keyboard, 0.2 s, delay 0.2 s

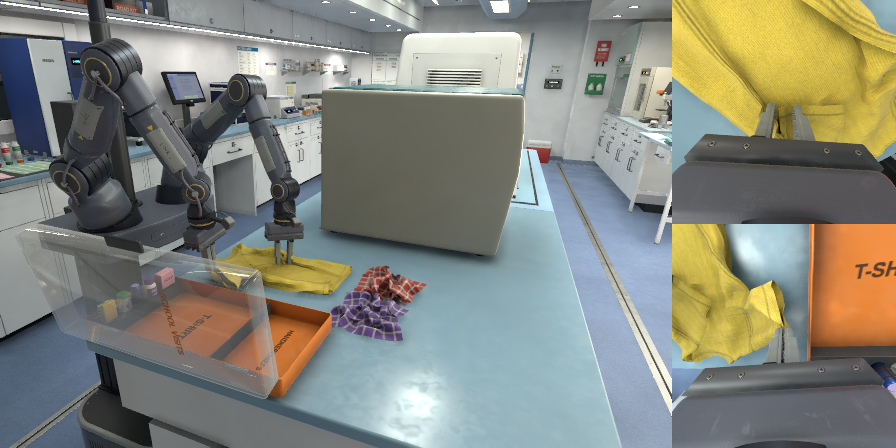R -329 497 1022, 4 99 10, -38 11 -92, 2. L -154 557 1186, -4 99 -9, -92 -7 -39, 24. Base. Camera 579, 1 34 94, 100 -2 0

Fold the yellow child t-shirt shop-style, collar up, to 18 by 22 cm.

L> d1 x8
